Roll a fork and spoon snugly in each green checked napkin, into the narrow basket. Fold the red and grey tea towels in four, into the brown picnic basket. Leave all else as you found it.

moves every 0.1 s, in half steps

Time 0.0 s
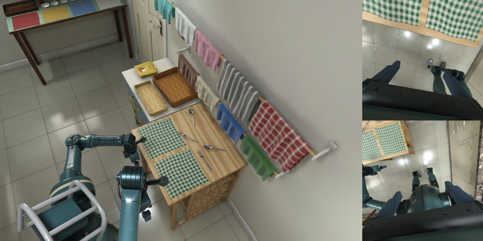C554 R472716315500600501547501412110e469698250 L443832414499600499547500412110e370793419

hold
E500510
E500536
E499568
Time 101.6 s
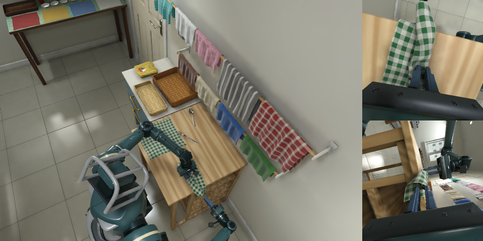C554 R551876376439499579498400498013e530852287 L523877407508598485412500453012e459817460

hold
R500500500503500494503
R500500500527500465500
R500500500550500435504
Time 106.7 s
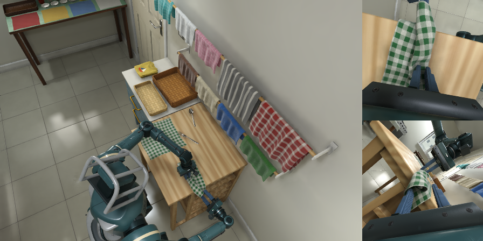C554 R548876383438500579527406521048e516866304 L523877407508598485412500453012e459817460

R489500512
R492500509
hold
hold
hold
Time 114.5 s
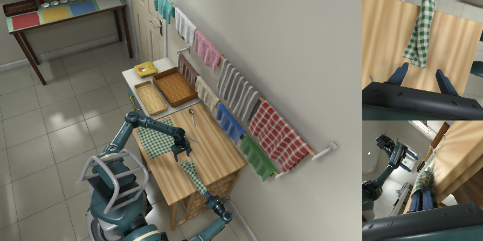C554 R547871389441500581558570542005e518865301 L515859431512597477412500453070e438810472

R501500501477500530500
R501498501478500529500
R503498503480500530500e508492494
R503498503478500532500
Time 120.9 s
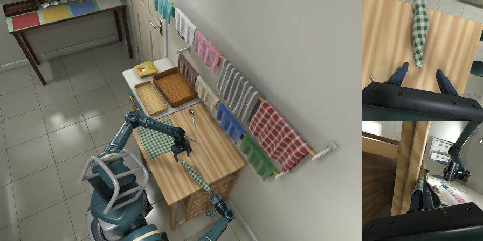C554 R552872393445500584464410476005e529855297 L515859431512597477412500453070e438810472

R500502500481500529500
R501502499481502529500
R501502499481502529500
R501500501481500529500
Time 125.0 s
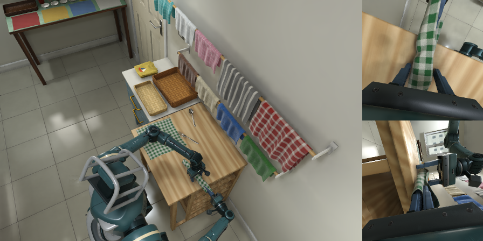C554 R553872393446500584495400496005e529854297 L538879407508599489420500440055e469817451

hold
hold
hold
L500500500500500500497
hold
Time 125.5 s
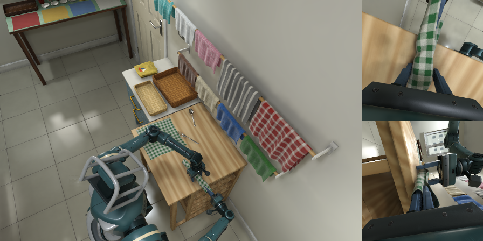C554 R553872393446500584495400496005e529854297 L538879407508599489420500440052e469817451

L500500500500500500497
hold
L500498500500500500497
hold
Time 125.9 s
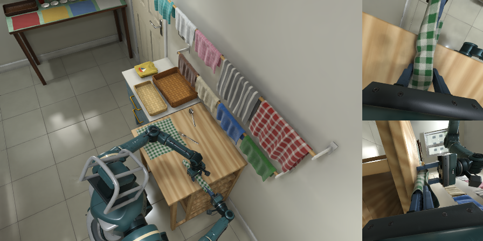C554 R553872393446500584495400496005e529854297 L538879407508599489420500440046e469817451

L500500500500500500497
hold
L500500500500500500497
hold
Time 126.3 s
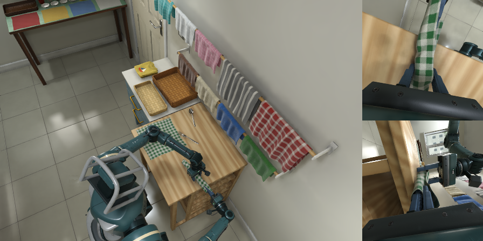C554 R553872393446500584495400496005e529854297 L538879407508599489420500440040e469817451

L500500500500500500497
hold
hold
hold
L500500500500500500497
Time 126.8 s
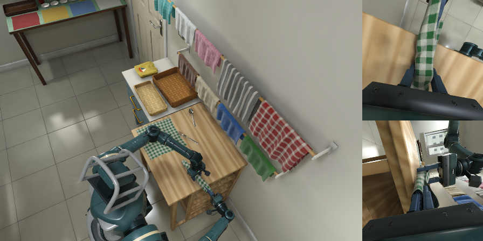C554 R553872393446500584495400496005e529854297 L538879407508599489420500440035e469817451

hold
L500500500500500500497
hold
hold
hold
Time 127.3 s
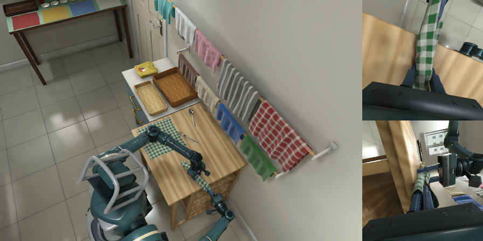C554 R553872393446500584495400496005e529854297 L538879407508599489420500440032e469817451

L499500499500500500497
hold
L500500500500500500497
hold
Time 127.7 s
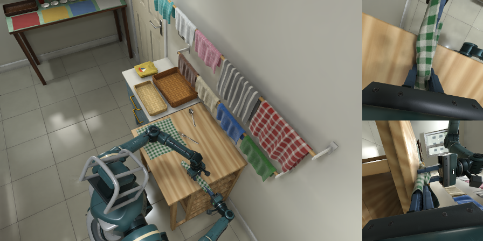C554 R553872393445500584495400496005e529854297 L538879407508599489420500440027e469817451

L499500501500500500497
hold
hold
hold
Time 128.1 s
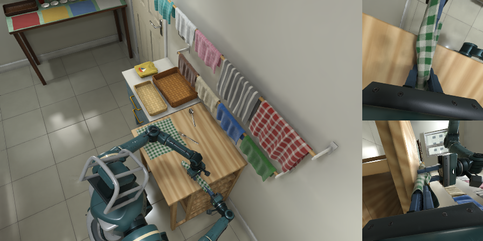C554 R553872393446499584495400496005e529854297 L538879407509599488420500440024e469817451

L499500501501498501497
hold
L500500503500500500497
hold
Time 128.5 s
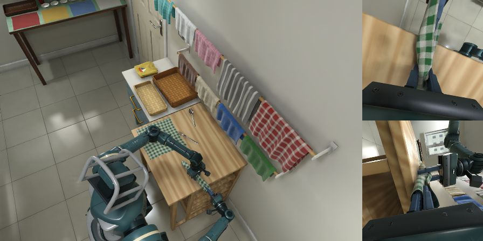C554 R553872393446500584494400496005e529854297 L538879407508599489420500440020e469817451

L500502503500500500497
hold
L499502501
L499500501500500500497
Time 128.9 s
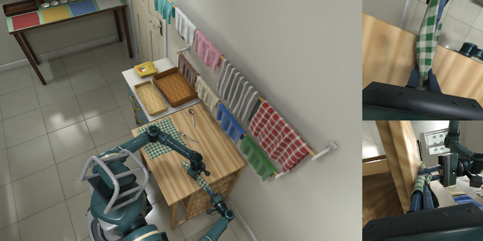C554 R553873393446500584494400496005e529854297 L538879407508599488420500440018e469817451

hold
hold
hold
hold
hold
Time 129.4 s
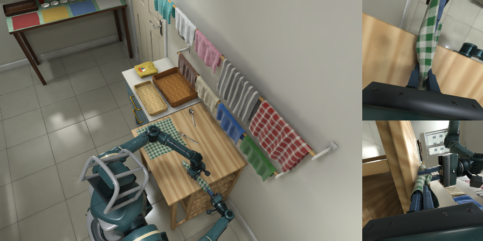C554 R552873393446500584494400496005e529854297 L538879407509599488420500440017e469817451

hold
hold
R503498497500500500510
R503498497500500500503
R501500499500500500504 L499500501500500500497
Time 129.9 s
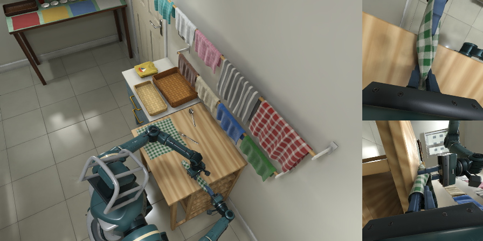C554 R553872393446500584494400496007e529854297 L538879407508599488420500440016e469817451

hold
hold
R499500499 L501500499500500500497
R500500497
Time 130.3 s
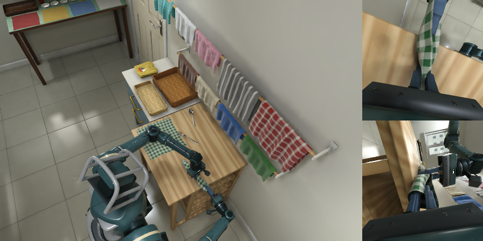C554 R553872393446500584494400496013e529854297 L538879407508599488420500440011e469817452

R504500496 L500500500500500500497
R507500493
R507498490
R510498487
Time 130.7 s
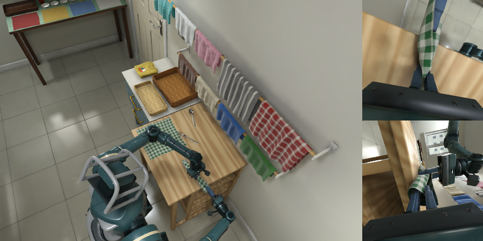C554 R554872391446500584494400496013e529854297 L538879407508599488420500440008e469817452

R509500484
R511500483 L500502500
R511500483
R512500484
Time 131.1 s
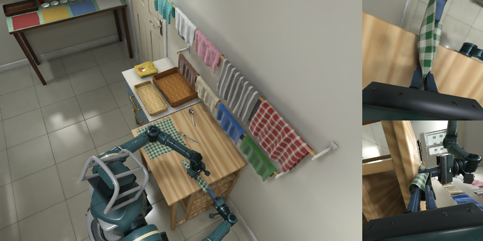C554 R556872387446500584494400496013e530853295 L538879407508599488420500440008e469817452

R512500484
R512500481
R514500480
R515500478
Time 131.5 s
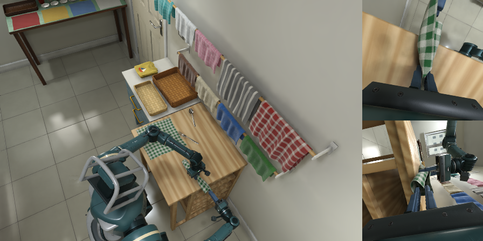C554 R559872383446500584494400496013e530852294 L538879407508599488420500440008e469817452

R515500476
R518500473
R518500473
R516500474
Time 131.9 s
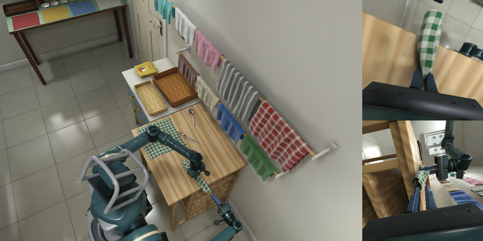C554 R563872378446500584494400496013e531851294 L538879407508599488420500440008e469817452

R514500480
R510500487
R504500493
hold
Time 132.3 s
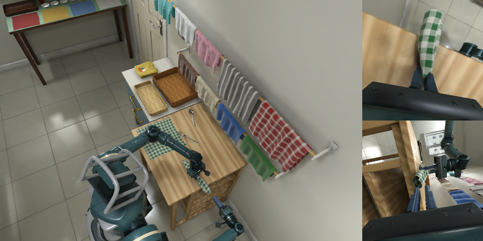C554 R564872375446500584494400496013e532850293 L538879407508599488420500440008e469817452

R500500500
hold
R500500500500500500503
R500500500505498489500 L500500500
R499498499511496474500e506490497 L500498500
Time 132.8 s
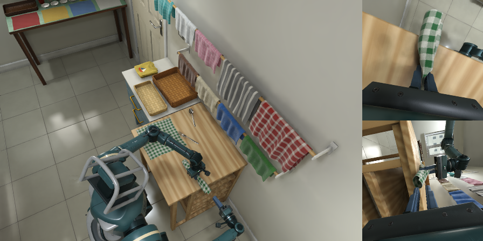C554 R564872375445500584491401495016e532850293 L538879407508599488420500440008e469817452

R499494499515496467500 L500496500
R497490494515498467504 L500492500
R497486494515498467500 L500488500
R497484492515496464500 L500486500
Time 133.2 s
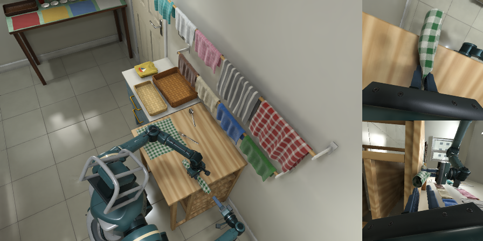C554 R564870374444505583468407484020e532849290 L538877407508599488420500440007e469816452

R496482493516496466500 L500486500500500500497
R496482493516496466505 L500486503
R496480493515496467500 L499484501
R497478492513496466500 L499484501
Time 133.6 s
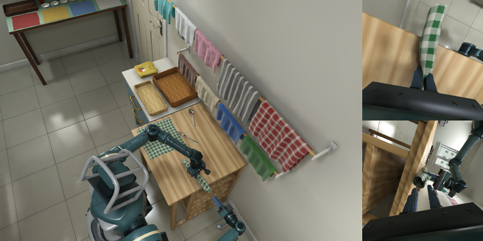C554 R563867373444510582448418474025e532848286 L538875407508599488420500440007e469815452

R497480492516498466500 L500484500
R496482493516498466505 L500484500
R494484492515496467500 L499486501
R496484493515496467503 L499486501
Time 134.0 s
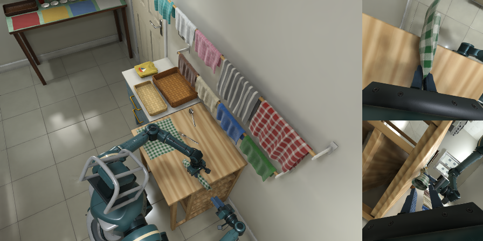C554 R562862371446516582429440464030e532848281 L538871407508599488420499440006e469814452

R496488493515494467500 L500486503
R493488493515490467500e504490490 L499488501501500499508
R494490492512488467500 L497488503
R494490492512488467505 L496488504
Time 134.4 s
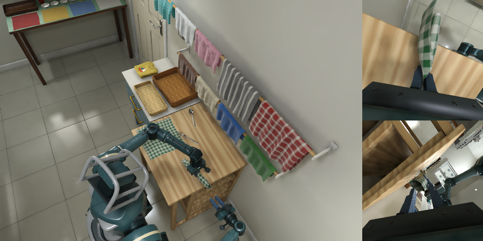C554 R560860370445521581419463454033e532846278 L537869408509599489420500440006e468812453

R496490493512488467500 L497488506
R494490495513488468503 L495490506
R496492493513488468500 L495488506
R494494492512488467500 L495488506
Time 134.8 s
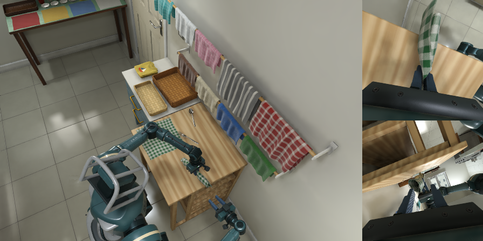C554 R559858368444527578417487445041e532845277 L536866409509599489420500440006e467811454

R494492492512488467500 L492488506
R494492492512488467505 L492488506
R493492493512488470500 L492486509
R493492493512488470503 L492488509
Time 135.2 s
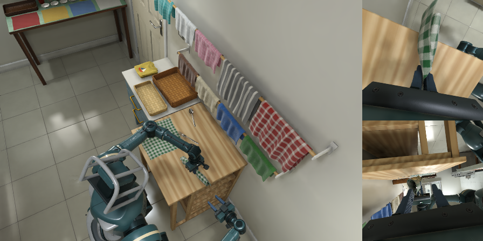C554 R558856366444534576422512438046e532844275 L535864410509599489420500440006e466810456

R494494492512488467500 L492488509
R496494493512488467503 L490490507
R496492493512488467500 L490490510e493486507
R494494495513488468500 L490490510
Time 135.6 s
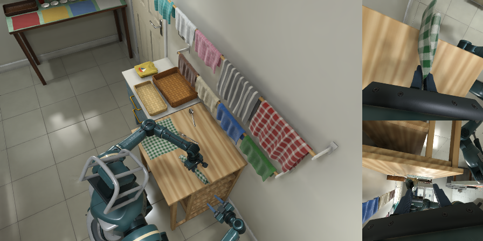C554 R557855365447540574434535434052e532844273 L533862412509599489420500440006e464809457

R496494493513488468500 L490488507
R496494493512488467505 L489490509
R494494495512488467500 L489490512
R493496496513488468503e497492483 L490490510
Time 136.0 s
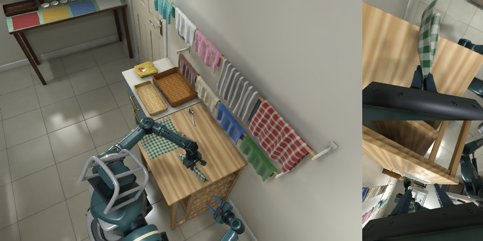C554 R556854364450545574449553433057e531843270 L531860414509599489420500440006e461807459

R494496495513488468500e497492483 L490490507
R494494495512488467500 L490490510
R491496495509484470500 L490492510
R493494493508478471505 L489492509500504500500
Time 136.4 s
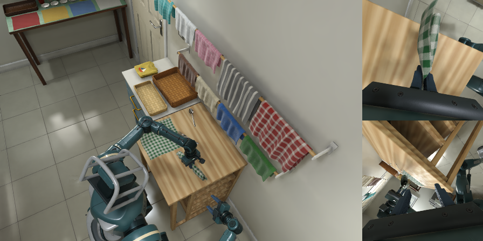C554 R554853363455551573472570434060e530842267 L529857416509599489420500440006e459806461

R491496495505476472500 L489492509
R491496495503474473503 L490492510501504501500
R489496495503474473500 L489492509500504503500
R491496495503474473503 L488492510500504500500
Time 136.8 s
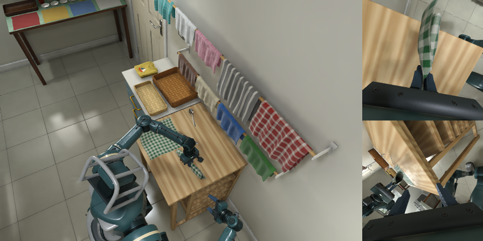C554 R552852361453558566500575434068e532841269 L526856418508599489418500442006e457806462

R490496496503474473500 L488492510500504500500
R490496496503474473500 L488492510500504500500
R491498497505476472500 L488494510500504500500
R490498496505474472505 L486494512500504500500
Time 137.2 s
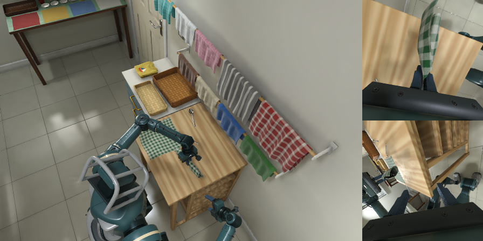C554 R550852360454566559528574439071e533839270 L524854421508599489417500445006e454805464

R489496498503474473500 L486492512500504500500
R490496499505474474503 L486492512500504500500
R490496499506476473500 L486494512500504500500
R491498497505476472503 L486494512
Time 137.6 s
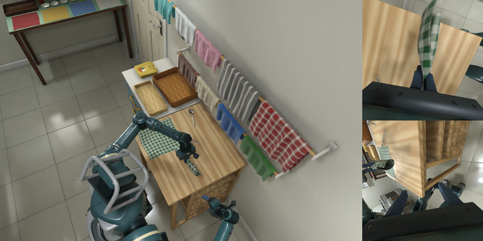C554 R548851360458573554553568449079e534838271 L521853423508599488415500447006e451805466

R490498496503474473500 L485494513500504500500
R489498498503474473500 L483494515500504500500
R490498499503474473500 L483494515500504500500
R490498499503476473505 L483494515500504500500
